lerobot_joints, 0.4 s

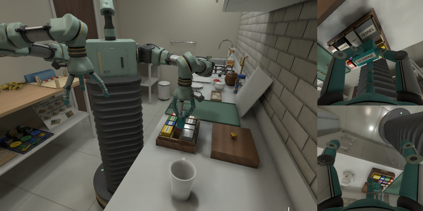R joints 108 33 -86 113 -111 119 86, 423 -122 283, 0 0 -100, -70 71 0, 142, tips 0 -82 146, 71 41 146, -71 41 146. L joints 77 50 -67 106 -142 132 -29, 481 279 162, -1 -1 -100, 82 -57 0, 33, tips 0 23 146, 21 -13 146, -22 -13 146. Torso joints 462. Base. Camera 1082 -7 533, -86 25 -44, 27 96 1
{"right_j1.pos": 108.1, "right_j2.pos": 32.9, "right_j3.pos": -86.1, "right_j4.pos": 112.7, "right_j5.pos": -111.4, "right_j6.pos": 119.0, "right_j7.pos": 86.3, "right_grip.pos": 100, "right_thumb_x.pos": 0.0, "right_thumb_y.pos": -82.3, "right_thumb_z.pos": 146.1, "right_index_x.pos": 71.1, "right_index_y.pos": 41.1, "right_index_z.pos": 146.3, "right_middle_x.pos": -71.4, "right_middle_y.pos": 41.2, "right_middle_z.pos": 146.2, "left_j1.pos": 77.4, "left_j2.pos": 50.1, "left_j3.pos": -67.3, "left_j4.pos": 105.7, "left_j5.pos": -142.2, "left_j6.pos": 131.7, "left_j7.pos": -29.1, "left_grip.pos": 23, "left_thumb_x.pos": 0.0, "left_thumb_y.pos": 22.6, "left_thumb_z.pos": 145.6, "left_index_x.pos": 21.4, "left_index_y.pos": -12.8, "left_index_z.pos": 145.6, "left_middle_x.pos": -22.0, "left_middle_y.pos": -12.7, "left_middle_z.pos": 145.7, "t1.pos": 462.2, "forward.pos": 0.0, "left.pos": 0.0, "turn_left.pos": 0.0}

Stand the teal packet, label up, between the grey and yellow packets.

{"right_j1.pos": 108.1, "right_j2.pos": 32.9, "right_j3.pos": -86.1, "right_j4.pos": 112.8, "right_j5.pos": -111.4, "right_j6.pos": 119.0, "right_j7.pos": 86.3, "right_grip.pos": 100, "right_thumb_x.pos": 0.0, "right_thumb_y.pos": -82.0, "right_thumb_z.pos": 146.0, "right_index_x.pos": 71.1, "right_index_y.pos": 40.9, "right_index_z.pos": 146.4, "right_middle_x.pos": -71.4, "right_middle_y.pos": 41.1, "right_middle_z.pos": 146.3, "left_j1.pos": 76.7, "left_j2.pos": 46.0, "left_j3.pos": -69.1, "left_j4.pos": 104.0, "left_j5.pos": -142.2, "left_j6.pos": 128.7, "left_j7.pos": -25.0, "left_grip.pos": 13, "left_thumb_x.pos": 0.0, "left_thumb_y.pos": 15.9, "left_thumb_z.pos": 143.1, "left_index_x.pos": 6.6, "left_index_y.pos": -8.4, "left_index_z.pos": 139.6, "left_middle_x.pos": -7.0, "left_middle_y.pos": -7.6, "left_middle_z.pos": 139.7, "t1.pos": 462.2, "forward.pos": -0.1, "left.pos": -0.1, "turn_left.pos": 0.0}
